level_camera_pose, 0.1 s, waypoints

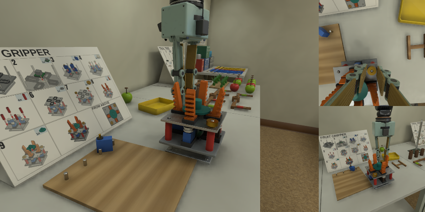R 76 147 544, 2 100 -6, 65 3 76, 31. Base. Camera 278, 1 31 95, 100 -2 0
R519537386502600494565503576031 B500500500

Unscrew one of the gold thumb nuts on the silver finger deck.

R519537386503600493580502560031
